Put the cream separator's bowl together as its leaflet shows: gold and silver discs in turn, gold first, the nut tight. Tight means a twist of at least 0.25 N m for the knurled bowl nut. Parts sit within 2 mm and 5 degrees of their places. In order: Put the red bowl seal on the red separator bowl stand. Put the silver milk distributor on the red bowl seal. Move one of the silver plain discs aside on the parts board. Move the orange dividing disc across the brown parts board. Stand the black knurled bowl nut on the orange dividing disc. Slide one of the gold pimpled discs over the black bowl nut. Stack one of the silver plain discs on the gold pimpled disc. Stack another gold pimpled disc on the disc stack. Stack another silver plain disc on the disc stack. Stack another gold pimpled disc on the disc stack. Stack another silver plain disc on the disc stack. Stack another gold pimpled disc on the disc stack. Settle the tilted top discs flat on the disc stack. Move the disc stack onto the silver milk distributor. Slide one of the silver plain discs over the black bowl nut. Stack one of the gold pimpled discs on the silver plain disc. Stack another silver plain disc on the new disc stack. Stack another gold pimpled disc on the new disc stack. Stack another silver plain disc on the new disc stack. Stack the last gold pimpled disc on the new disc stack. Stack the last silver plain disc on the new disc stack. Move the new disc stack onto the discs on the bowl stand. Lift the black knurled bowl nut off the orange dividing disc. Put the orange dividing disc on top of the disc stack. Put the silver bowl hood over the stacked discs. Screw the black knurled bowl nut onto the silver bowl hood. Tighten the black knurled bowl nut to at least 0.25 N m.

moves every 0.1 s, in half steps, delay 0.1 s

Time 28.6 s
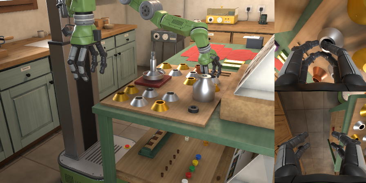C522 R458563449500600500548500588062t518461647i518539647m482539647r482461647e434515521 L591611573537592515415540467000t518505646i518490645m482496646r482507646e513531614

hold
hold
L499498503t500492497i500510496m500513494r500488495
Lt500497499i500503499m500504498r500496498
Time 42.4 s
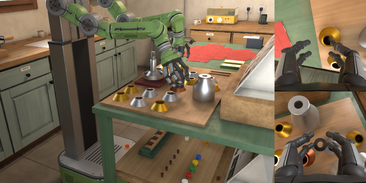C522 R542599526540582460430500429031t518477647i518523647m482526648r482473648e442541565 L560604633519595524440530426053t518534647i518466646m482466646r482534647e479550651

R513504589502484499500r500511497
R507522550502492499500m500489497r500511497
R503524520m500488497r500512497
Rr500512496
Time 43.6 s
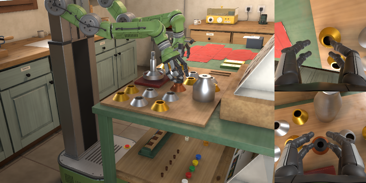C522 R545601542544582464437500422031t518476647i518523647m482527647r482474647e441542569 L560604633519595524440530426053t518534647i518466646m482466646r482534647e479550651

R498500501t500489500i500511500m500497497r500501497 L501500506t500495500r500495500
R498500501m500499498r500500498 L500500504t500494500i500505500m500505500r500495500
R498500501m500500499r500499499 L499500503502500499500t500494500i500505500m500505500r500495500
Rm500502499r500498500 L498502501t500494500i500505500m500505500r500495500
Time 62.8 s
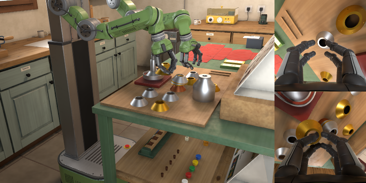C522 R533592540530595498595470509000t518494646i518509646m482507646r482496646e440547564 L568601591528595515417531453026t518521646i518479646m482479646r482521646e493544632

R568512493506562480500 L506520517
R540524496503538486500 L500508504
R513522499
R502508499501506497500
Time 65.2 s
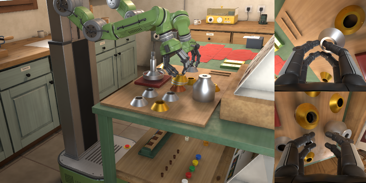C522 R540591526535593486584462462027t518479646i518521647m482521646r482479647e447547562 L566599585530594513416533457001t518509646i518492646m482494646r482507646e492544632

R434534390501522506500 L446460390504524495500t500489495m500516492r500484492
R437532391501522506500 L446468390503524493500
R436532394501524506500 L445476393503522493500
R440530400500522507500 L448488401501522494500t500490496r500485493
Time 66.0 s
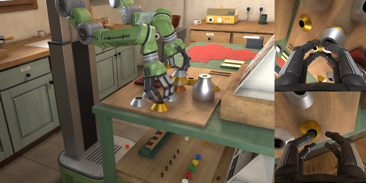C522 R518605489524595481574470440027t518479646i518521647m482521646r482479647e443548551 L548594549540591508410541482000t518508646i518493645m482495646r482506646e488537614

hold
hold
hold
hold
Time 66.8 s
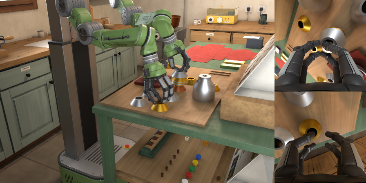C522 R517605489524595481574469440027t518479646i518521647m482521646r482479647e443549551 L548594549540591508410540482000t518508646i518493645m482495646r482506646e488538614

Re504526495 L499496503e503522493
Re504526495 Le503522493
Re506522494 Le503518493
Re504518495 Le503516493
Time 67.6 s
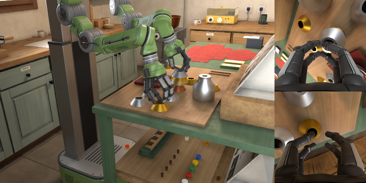C522 R518605489524595481574469440027t518479646i518521647m482521646r482479647e444557550 L548594549540591507410540482000t518508646i518493645m482495646r482506646e488546613

Re502508496 Le501506494
Re502506496 Le502504496
Re502504496 Lt500489495e502504496
hold
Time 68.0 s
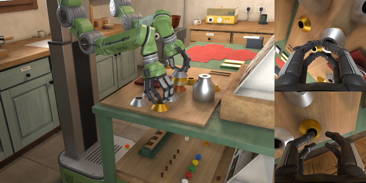C522 R518605489524595481574469440027t518479646i518521647m482521646r482479647e444559550 L548594549540591507410540482000t518508646i518493645m482495646r482506646e489548613

hold
R479492515500490500500 L497492511
R455486530500478500500 L496486519502500499500
R425482549500464500500 L494494520
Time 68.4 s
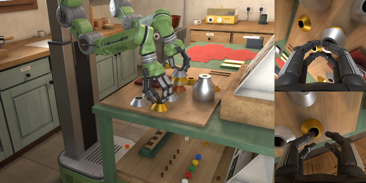C522 R515605491525595482577469444027t518479646i518521647m482521646r482479647e443560551 L548593550540591508410540482000t519508646i518493645m482495646r482506646e488548613

R412486559500456500500 L493506516
R424502552500462500500 L496510509
R452516532500474500500 L500504504
R479516515
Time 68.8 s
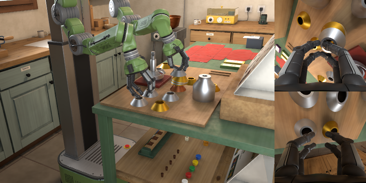C522 R500603501529595488588468466027t518479646i518521647m482521646r482479647e430563560 L547594552540591508411541482000t519508646i518493645m482495646r482506646e487549615

R494508506501496502500
hold
Li500512495
hold
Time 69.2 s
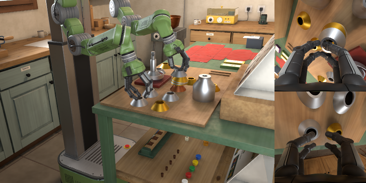C522 R499605502529595490590469469027t518479646i518521647m482521646r482479647e427563562 L547594552540591508410541482000t519508646i518493645m482495646r482506646e488549615

hold
hold
hold
hold
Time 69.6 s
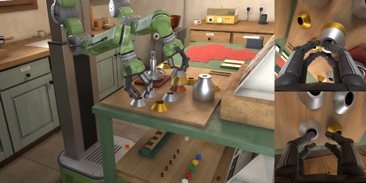C522 R499605502529595490590469469027t518479646i518521647m482521646r482479647e427563562 L547594552540591508410541482000t519507646i518493646m482495646r482506646e488549615

hold
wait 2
R500498504
hold
R499498503
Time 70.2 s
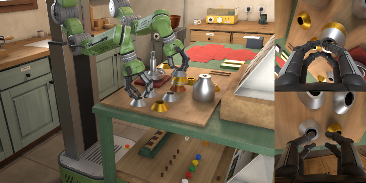C522 R499605502529595490590469469027t518479646i518521647m482521646r482479647e427563562 L547594552540591508410541482000t519507646i518493646m482495646r482506646e488549615

hold
Lt500495498i500506498m500508497r500492497
Lt500499500i500501500m500501500r500499500
L500498500t500501500i500499500m500499500r500501500
Lt500501500i500498500m500499500r500502500
Lt500502499i500498499m500498499r500502499
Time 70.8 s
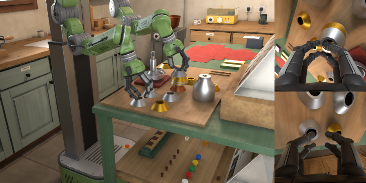C522 R499605502529595490590469469027t518479646i518521647m482521646r482479647e427563562 L547594552540591508410541482001t519509647i518492646m482494647r482507646e488549615

L499498503t500502499i500497499m500498499r500502499
Lt500509499i500491500m500490500r500509500
L499496503t500513500i500489501m500487501r500511501
Lt500513500r500510501
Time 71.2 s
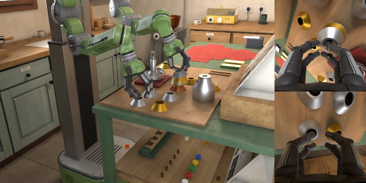C522 R499605502529595490590469469027t518479646i518521647m482521646r482479647e427563562 L547594552540591508410541482009t519513646i518488645m482491646r482511646e488549615

L499496503t500511501
L502486503t500508501m500497500r500503500
L506466501500502500500
L531468497499508503500t500499501
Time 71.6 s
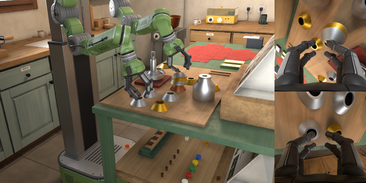C522 R499605502529595490590469469027t518479646i518521647m482521646r482479647e427563562 L548593552540591508410541482031t519526646i518479646m482480647r482520647e488549615

L572496491500518507500t500494500
L605526487499526510500
L619540483499530510500t500496500
L619544483498532508500
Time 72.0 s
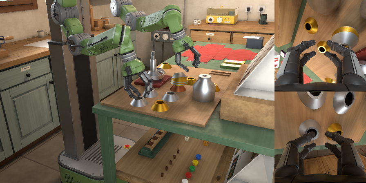C522 R499605502529595490590469469027t518479646i518521647m482521646r482479647e427563562 L560592550537593505407537493028t519523647i518479646m482479647r482521646e496544611

L614542483497530507500
L593540487496526505500
L561538492495518503500
L529530498
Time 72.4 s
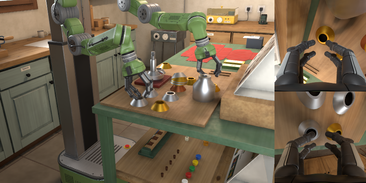C522 R499605502529595490590469469027t518479646i518521647m482521646r482479647e427563562 L583601545531595498406531511026t519521647i518479646m482479647r482521646e512533605

hold
hold
hold
hold
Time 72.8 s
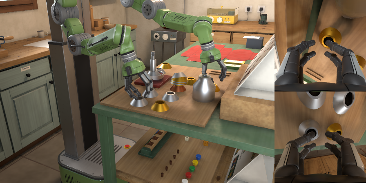C522 R499605502529595490590469469027t518479646i518521647m482521646r482479647e427563562 L587605545530595496406531514026t519521647i518479646m482479647r482521646e516529603

L499500503
hold
hold
hold
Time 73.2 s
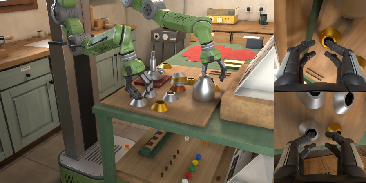C522 R499605502529595490590469469027t518479646i518521647m482521646r482479647e427563562 L587605545530595495406531514026t519521647i518479646m482479647r482521646e516529603

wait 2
L496496505
hold
L496498505
hold
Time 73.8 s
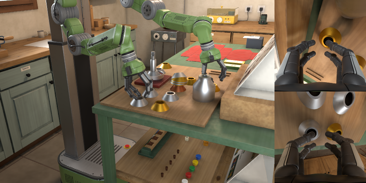C522 R499605502529595490590469469027t518479646i518521647m482521646r482479647e427563562 L587605545530595495406531514026t519521647i518479646m482479647r482521646e516530604

hold
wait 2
Re503506498 Le500510500
hold
hold
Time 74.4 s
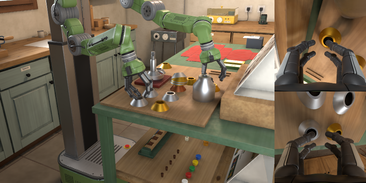C522 R499605502529595490590469468027t518479646i518521647m482521646r482479647e427564562 L586605545531595495406531514026t519521647i518479646m482479647r482521646e516531604

hold
hold
L500514504500502500500t500497500i500502500m500503500r500498500
L503528505t500495500i500505500m500505500r500495500
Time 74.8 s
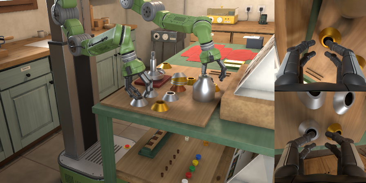C522 R499605502529595490590469469027t518479646i518521647m482521646r482479647e427564562 L587605545531595495406531515026t519521647i518479646m482479647r482521646e516532604

L503530505t500495500
L499522503t500495500i500505500m500505500r500495500
L497512502t500495500i500505500m500505500r500495500
L497504502t500495500i500505500m500505500r500495500
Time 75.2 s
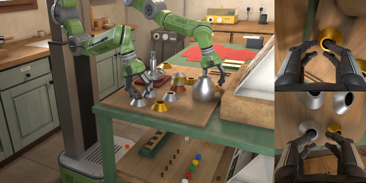C522 R499605502529595490590469469027t518479646i518521647m482521646r482479647e427564562 L587611545530595495406531515015t519515647i518484646m482485647r482516646e517530603

Lt500495500i500505500m500505500r500495500
Lt500495500i500505500m500505500r500495500
Lt500495500i500505500m500505500r500495500
L498494504t500499500i500502500m500505500r500495500
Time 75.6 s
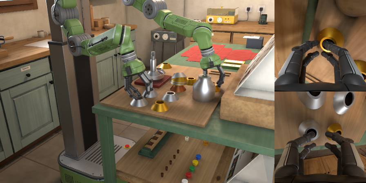C522 R499605502529595490590469469027t518479646i518521647m482521646r482479647e427564562 L587612545530595495406531515004t519509647i518489647m482490647r482510647e518529602

L496474505i500500499m500505500r500495500
L487450506499496498500t500496498i500506497m500504498r500496498
L454434510501488497500t500491496i500512495m500510495r500491495
L418428516501480494500t500487494i500517492m500515491r500485491
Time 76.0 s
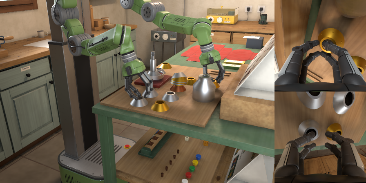C522 R499605502529595490590469469027t518479646i518521647m482521646r482479647e427564562 L586605545531595495406532513002t519508647i518490646m482494647r482507647e515532604

L391434521502474492500m500515492
L379442521502470492500r500486493
L374458522502468492500
L378472519502468492500i500515494
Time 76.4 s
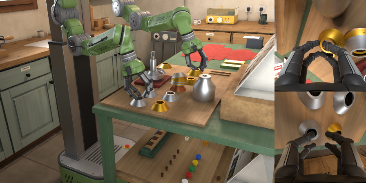C522 R499605502529595490590469469027t518479646i518521647m482521646r482479647e427564562 L564592549537593501407537496000t519507646i518492646m482495646r482506645e500544611

L406498516503476493500
L443518510502486496500
L474522507503492501500
L490510504
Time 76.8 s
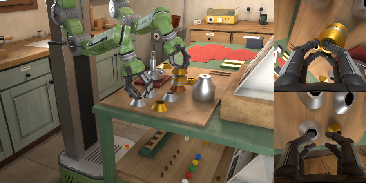C522 R499605502529595490590469469027t518479646i518521647m482521646r482479647e428564562 L547592552541591507410541483000t519507646i518492646m482495646r482506645e488549615

hold
hold
hold
L495496503497500499500
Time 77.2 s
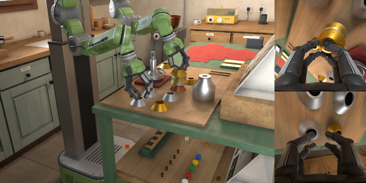C522 R499605502529595490590469469027t518479646i518521647m482521646r482479647e428564562 L547593552540591508410541483000t519507646i518492646m482495646r482506645e488549615

L493494500493500497500
L494498499493500497500
L497502499494500499500
hold
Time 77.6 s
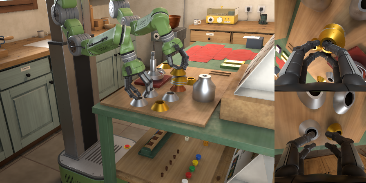C522 R499605502529595490590469469027t518479646i518521647m482521646r482479647e428564562 L546593552541591505411541481000t519507646i518492646m482495646r482506645e487550616

L499502503
hold
hold
hold
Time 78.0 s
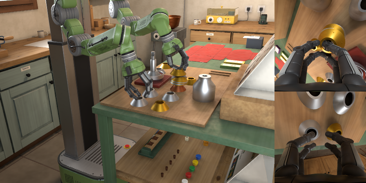C522 R499605502529595490590469469027t518479646i518521647m482521646r482479647e428564562 L546593552541591504411541481000t519507646i518492646m482495646r482506645e487551617

Lt500491496i500512495m500511495r500489495
L501498502t500496498i500505498m500504498r500496498
Lt500501500i500499500m500499500r500501500
L501500502t500501500i500499500m500499500r500501500
Lt500502500i500499500m500498500r500502500
